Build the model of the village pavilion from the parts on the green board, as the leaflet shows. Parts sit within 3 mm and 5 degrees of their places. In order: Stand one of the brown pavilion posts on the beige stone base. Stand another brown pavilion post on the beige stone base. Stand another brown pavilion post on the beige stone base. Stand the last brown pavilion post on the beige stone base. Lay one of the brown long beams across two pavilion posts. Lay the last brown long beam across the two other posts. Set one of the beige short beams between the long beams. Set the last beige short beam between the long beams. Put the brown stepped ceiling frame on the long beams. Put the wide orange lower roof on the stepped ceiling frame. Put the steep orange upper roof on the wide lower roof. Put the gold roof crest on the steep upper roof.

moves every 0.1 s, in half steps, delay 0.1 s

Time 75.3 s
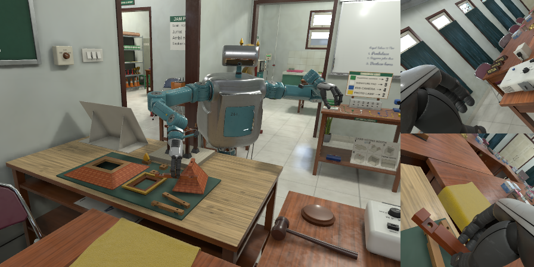C517 R485620490499599488499488401014t515531625i521561625m504560625e450566583 L671564577518587453469550581034t515478625i521429626m504429625e692566674

R605458503501470499500
R606460508500470500500
R604460515500470500500
R604460520501470499500
R601460526501470499500
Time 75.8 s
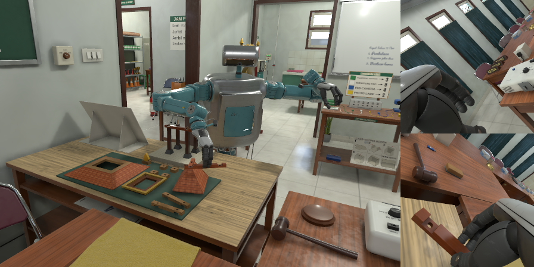C517 R513609492502599489526489404014t515531625i521561625m504560625e458564576 L671564577518587453469550581034t515478625i521429626m504429625e693566674

R599460533500470500500e532484476
R596460541500472500500e532480478
R595460548501472501500
R593462555501472499500
R589464559501472499500
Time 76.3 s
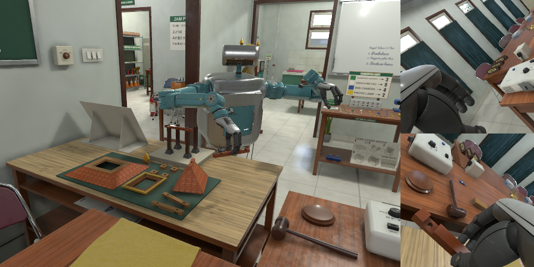C517 R540598502504599491551490415014t515531625i521561625m504560625e466560570 L671564577518587453469550581034t515478625i521429626m504429625e692566674

R583462565501472499500
R580462570500472500500e527480485
R578466575500474500500
R578466575501474501500
R578464575503474500500
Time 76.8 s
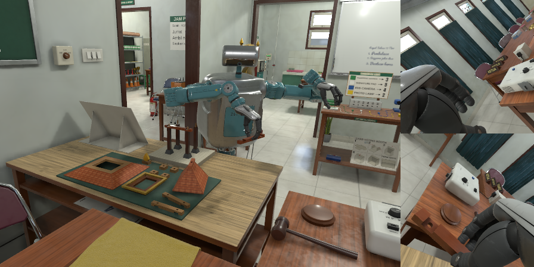C517 R562588521507599492571490430014t515531625i521561625m504560625e474556566 L671564577518587453469550581034t515478625i521429626m504429625e693566674

R578464575501474499500
R578464575501474499500e554476485
R578466575501474499500e554472488
R577466573500474500500
R577466573500474500500
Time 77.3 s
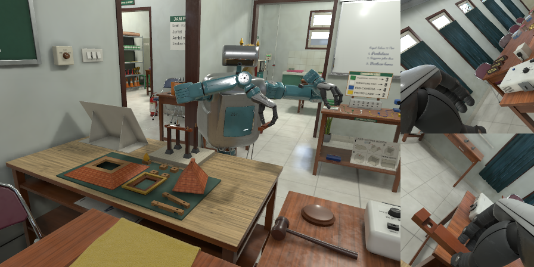C517 R583579542508600495586490449014t515531625i521561625m504560625e488551562 L671564577518587453469550581034t515478625i521429626m504429625e692566674

R578464575501474499500
R578464575501474499500
R578464575500474500500
R574468573500476500500
R562472560501480499500e561478509
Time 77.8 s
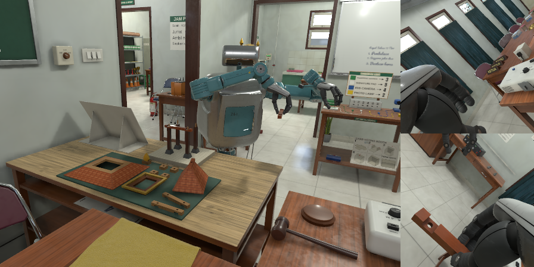C517 R604569562509600497595491472014t515531625i521561625m504560625e507545561 L671564577518587453469550581034t515478625i521429626m504429625e692566674

R547478544501486499500
R525488523500492500500
hold
hold
hold
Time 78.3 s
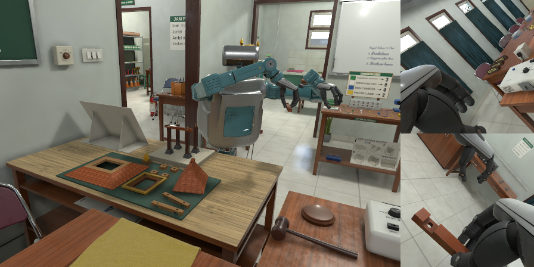C517 R614565572509600499598491483014t515531625i521561625m504560625e518541563 L671564577518587453469550581034t515478625i521429626m504429625e693566674

hold
hold
B500501497
B500502491
B500504485
B500505480
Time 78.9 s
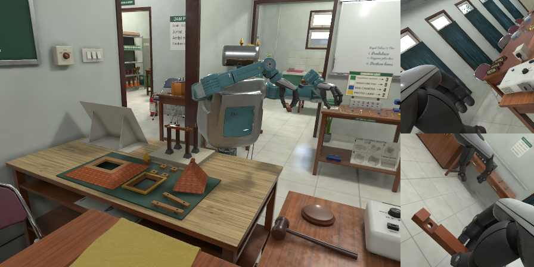C517 R613565572509600499598491481014t515531625i521561625m504560625e517541563 L670564575517587453470550581034t515478625i521429626m504429625e693566672

B499507475
B499508469
B500509463
B500511458
B500512453
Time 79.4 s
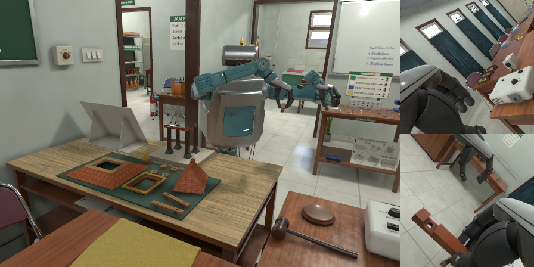C517 R605565568509600498595491471014t515531625i521561625m504560625e508541569 L662564565512587451479550584034t515478625i521429626m504429625e695566659

B500513448
B500514444
B500516440
B500517436
B500517432
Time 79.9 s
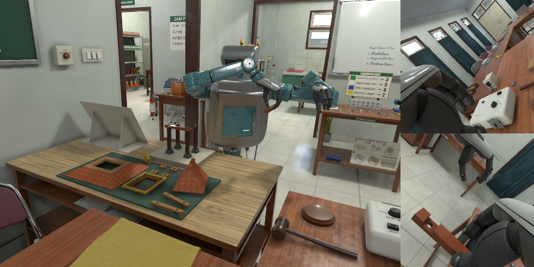C517 R588565561508600496587491452014t515531625i521561625m504560625e494541583 L644564547502587450497550587034t515478625i521429626m504429625e695566632

B500518428
B500519426
B501519424
B501520421
B500521419
